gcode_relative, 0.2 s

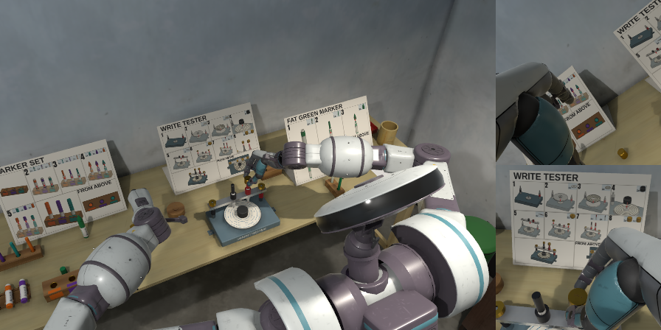R 774 -48 180, 8 50 -86, 99 -17 -1, 11, tips 22 36 153, 23 80 155, 9 55 79. L 726 377 239, 44 11 -89, -90 -1 -44, 85, tips 21 13 152, 22 -130 153, 8 -55 95. Base. Camera -268 465 1309, 66 -32 -67, -43 -90 1

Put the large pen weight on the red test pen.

T1 G91 G1 X0.0 Y0.0 Z0.0 A0.0 B0.0 C0.0 S0.0
T1 M100 (thumb) 1.1 0.9 0.0
T2 G91 G1 X0.0 Y0.0 Z0.0 A0.0 B0.0 C0.0 S85.3
